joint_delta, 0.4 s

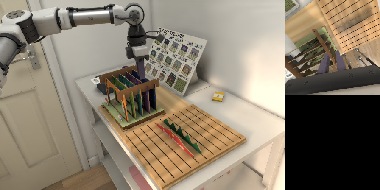R joints -66 106 91 92 -106 -87 -11, 755 173 239, 1 -1 -100, -25 -97 0, 20. Torso joints 682. Base. Camera 408 -507 591, 39 77 -50, 86 -50 -9

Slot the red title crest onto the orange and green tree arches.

R526467504520532507634500 B500500500
